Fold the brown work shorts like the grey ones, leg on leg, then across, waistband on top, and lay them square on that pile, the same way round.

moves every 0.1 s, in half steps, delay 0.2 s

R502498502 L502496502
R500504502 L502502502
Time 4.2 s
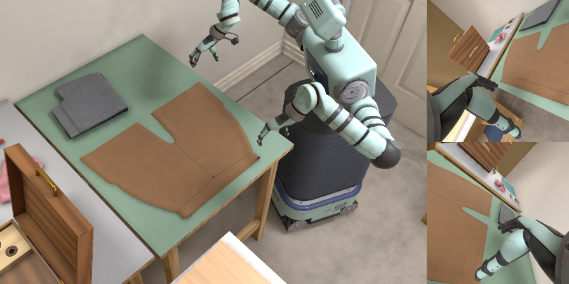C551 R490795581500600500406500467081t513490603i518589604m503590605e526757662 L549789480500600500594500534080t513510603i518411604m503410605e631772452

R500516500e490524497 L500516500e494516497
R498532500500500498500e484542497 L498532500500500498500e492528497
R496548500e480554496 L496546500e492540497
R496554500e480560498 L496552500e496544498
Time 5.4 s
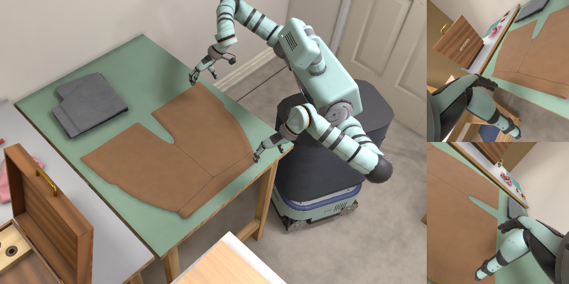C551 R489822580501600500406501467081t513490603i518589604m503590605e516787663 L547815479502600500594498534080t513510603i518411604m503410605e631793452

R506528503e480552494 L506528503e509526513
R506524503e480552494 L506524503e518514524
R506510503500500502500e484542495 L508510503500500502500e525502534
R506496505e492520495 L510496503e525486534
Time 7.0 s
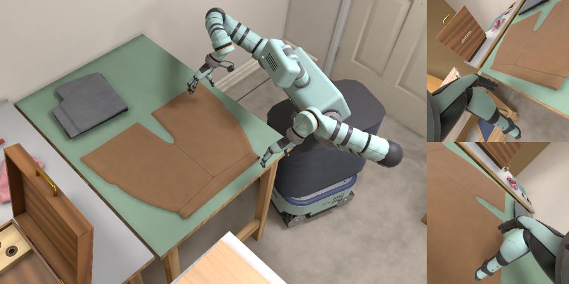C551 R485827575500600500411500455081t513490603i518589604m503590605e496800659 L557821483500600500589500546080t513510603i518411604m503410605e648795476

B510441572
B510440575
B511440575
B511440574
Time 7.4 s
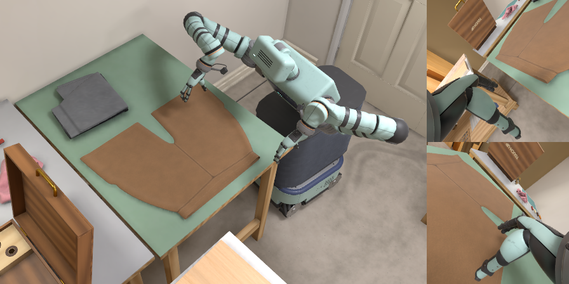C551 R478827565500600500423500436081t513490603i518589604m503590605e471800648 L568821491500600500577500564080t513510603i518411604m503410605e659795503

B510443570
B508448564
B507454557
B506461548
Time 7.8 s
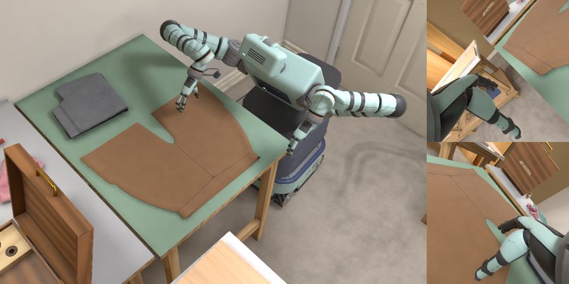C551 R474828553500600500439500421081t513490603i518589604m503590605e448800633 L577821500500600500561500579080t513510603i518411604m503410605e663795532

B505470537
B503479526
B501489514
hold
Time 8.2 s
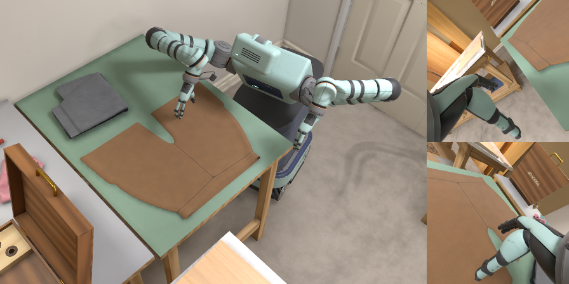C551 R472828546500600500449500414081t513490603i518589604m503590605e438800623 L581821506500600500551500586080t513510603i518411604m503410605e663795548

hold
hold
hold
hold
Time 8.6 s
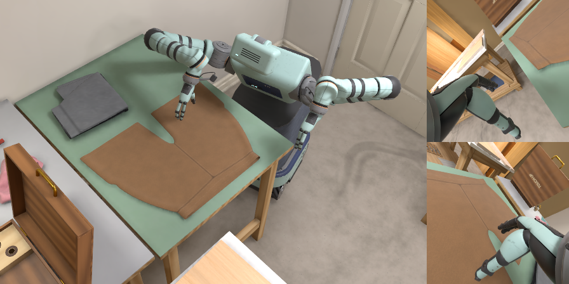C551 R473827546500600500449500414081t513490603i518589604m503590605e437800622 L582821506500600500551500586080t513510603i518411604m503410605e663795549

hold
hold
B501500500
B509500499
B522500498
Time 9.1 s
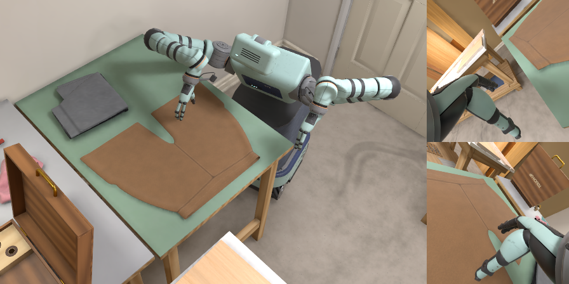C551 R473827546500600500449500414081t513490603i518589604m503590605e437800622 L582821506500600500551500586080t513510603i518411604m503410605e663795549

B533500497
B536499497
B529499497
B514500499
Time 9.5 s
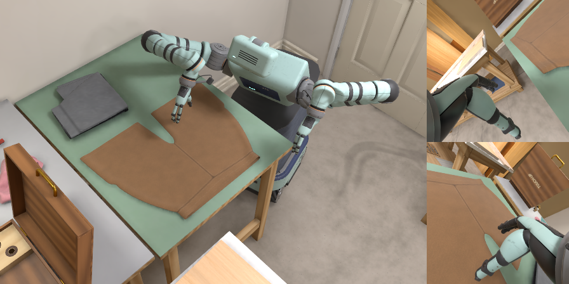C551 R467828537500600500448500414081t513490603i518589604m503590605e430800612 L576821497500600500551500586080t513510603i518411604m503410605e656796537

hold
hold
hold
hold
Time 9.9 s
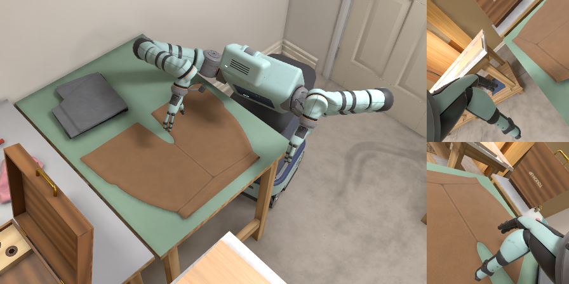C551 R464827534500600500448500414081t513490603i518589604m503590605e429799610 L573820493500600500551500586080t513510603i518411604m503410605e654795535

hold
hold
hold
hold
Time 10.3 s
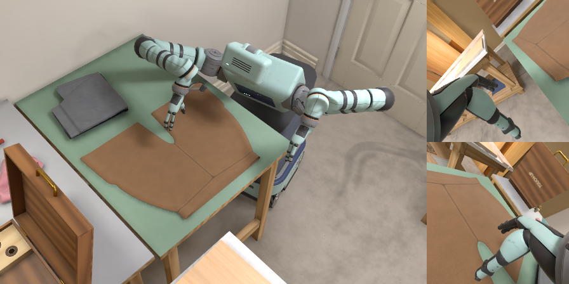C551 R463828533500600500448500414081t513490603i518589604m503590605e429800610 L572821492500600500551500586080t513510603i518411604m503410605e654795535

hold
hold
Le498516478
Le500532460
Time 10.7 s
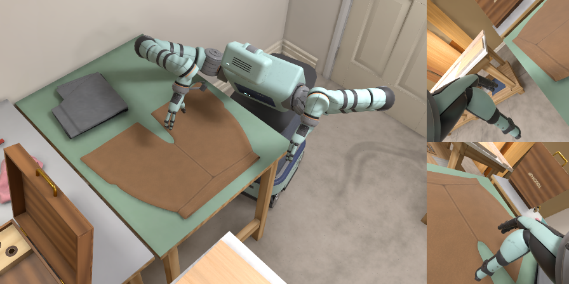C551 R463828533500600500448500414081t513490603i518589604m503590605e429800610 L572821492500600500551500586080t513510603i518411604m503410605e654795535

Le496538451
R500496502 L500498502e493536449
R490496501500502500500 L488498499e478544430
R476498498500506500500 L474498494500502500500e455564399
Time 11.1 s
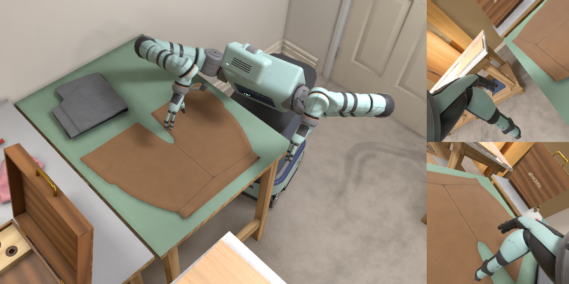C551 R463827533500600500448500414081t513490603i518589604m503590605e429800610 L572821493500600500551500586080t513510603i518411604m503410605e654802526

R467500493500508500500 L461500486500504500500e434570389
R461498490500508500500 L449500483500506500500
R457498492500508500500 L441498483498506500500
R451496491498510500500 L437498484498504500500
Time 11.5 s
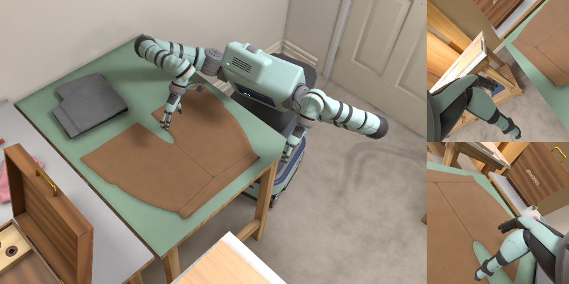C551 R458828532500600500445501417081t513490603i518589604m503590605e428801611 L566821490499600501553500585080t513510603i518411604m503410605e642814506

R445498489498512502500 L429500481498506500500
R441500485500512502500 L424502477498506500500
R438500480500512500500 L420506473500506500500
R436500480500512500500 L416506472500508500500
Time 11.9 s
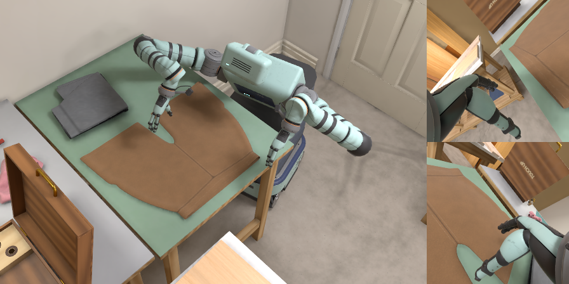C551 R446828529500600500438500422081t513490603i518589604m503590605e427802612 L551822485500600500557500582080t513510603i518411604m503410605e624817495

R433500482500512502500 L414506472498508502500
R432500480498512502500 L412508472498508502500
R430502477498512502500 L410512470500506502500
R430504477500512500500 L411512468500506502500e402538491
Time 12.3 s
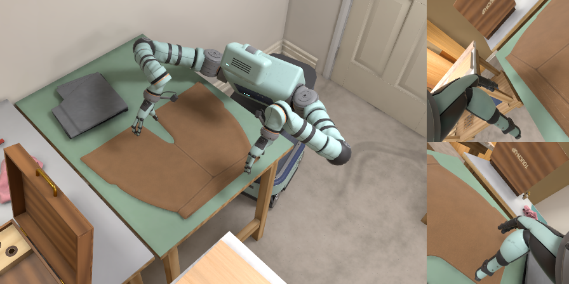C551 R431828524500600501431501428081t513490603i518589604m503590605e427804611 L531824479501600500561499579080t513510603i518411604m503410605e605821489

R432504476500510500500 L413512468498508502500
R432504476498510502500 L415514468498508502500
R436508476498508502500 L421518467500506502500
R438514474500508500500 L425522465500506502500
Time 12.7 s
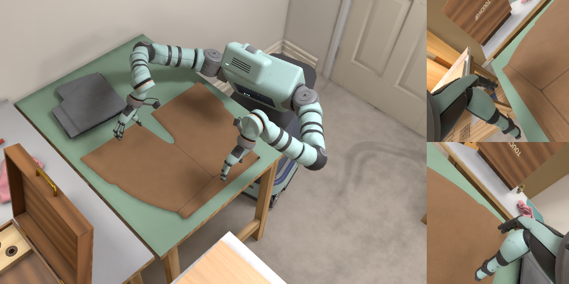C551 R415830518501600501425501434081t513490603i518589604m503590605e427805606 L511827472501600500566499575080t513510603i518411604m503410605e584826488

R442518473500508500500 L431528462e424530519
R448522471500506500500 L437530460500504500500e428526523
R454524474500504500500 L445532461500504500500
R458522476500504500500 L451530463500504502500
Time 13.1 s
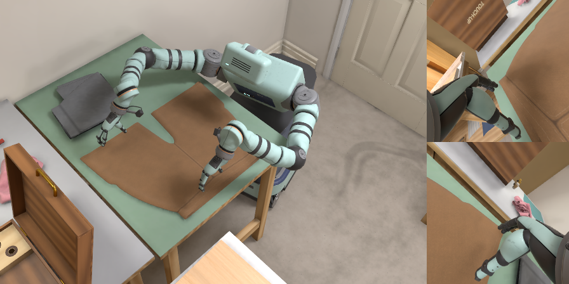C551 R400835512502600501421502439081t513490603i518589604m503590605e428808598 L492833463502600502569498572080t513510603i518411604m503410605e567830493

R464520479500504500500 L459526466500504502500
R470518479500504502500 L465524469
R476516482 L472520473498502502500
R481512488500502500500 L480516480
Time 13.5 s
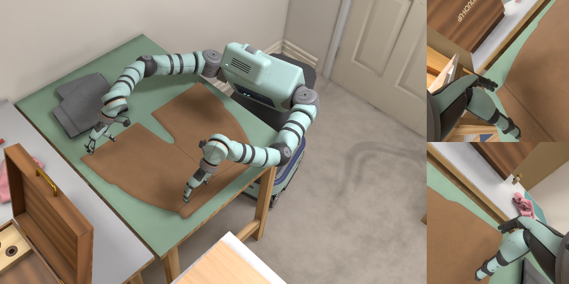C551 R391840507503600502419503441081t513490603i518589604m503590605e431812590 L482839456503600502571496570080t513510603i518411604m503410605e557829498

R490504495 L491508489500500502500
hold
L506498501
hold
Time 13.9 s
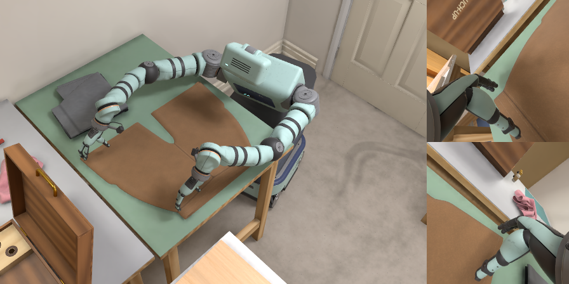C551 R387843504503600502419504442081t513490603i518589604m503590605e433813586 L478842453503600502571497570080t513510603i518411604m503410605e554827500

hold
hold
R506494503 L506496505
R508492503 L508494505
hold
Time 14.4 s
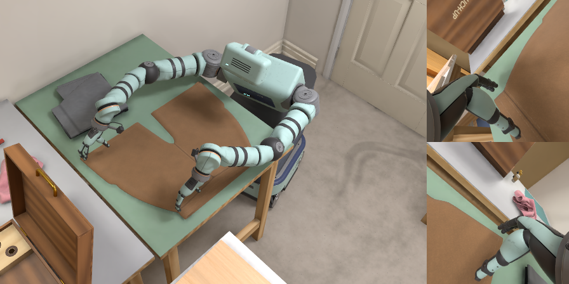C551 R387843504503600502419504442081t513490603i518589604m503590605e433813586 L478842452502600502571497570080t513510603i518411604m503410605e554827500

hold
hold
R498498502 L504500498
R492500501 L503504494500502500500
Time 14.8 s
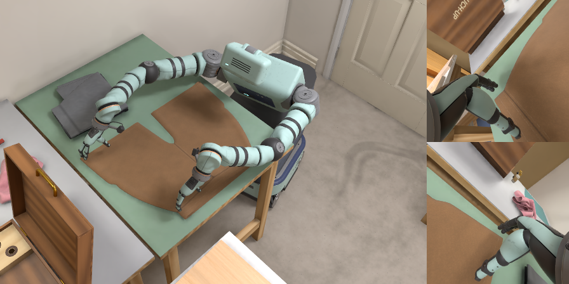C551 R388842504503600502419503442081t513490603i518589604m503590605e433813586 L478842453502600502571497570080t513510603i518411604m503410605e554827499

R488506501 L501508492
R488510499500500502500 L501512490
R494514499 L501514494
R498516502 L502514498
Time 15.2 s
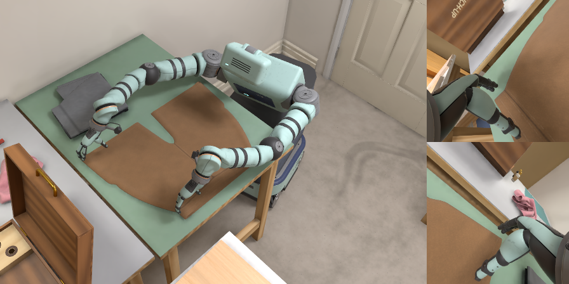C551 R385844504503600502419503442081t513490603i518589604m503590605e434814584 L477844450502600502572497569080t513510603i518411604m503410605e553827500

R500514504 L504514500
R504510504 L506512503
hold
R504498502
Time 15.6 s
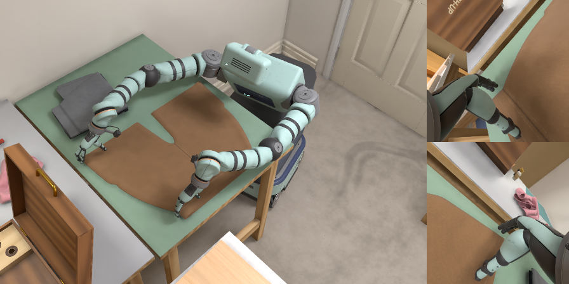C551 R384848504502600502419503442081t513490603i518589604m503590605e433816584 L477848449502600502572497569080t513510603i518411604m503410605e553829500

hold
hold
L504498504
R504498504 L504500504
R504500504 L506504505
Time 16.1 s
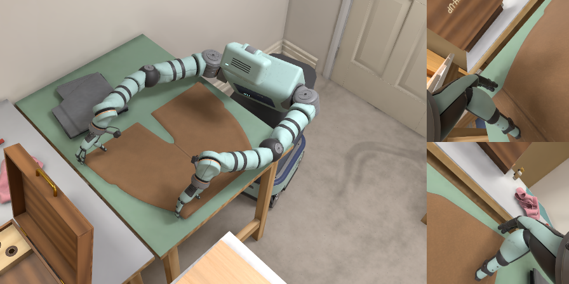C551 R384848504502600502419503442081t513490603i518589604m503590605e433816584 L477848449502600502572497569080t513510603i518411604m503410605e553829500

L506504505
L506504503
R506498503 L504504502
L504504504
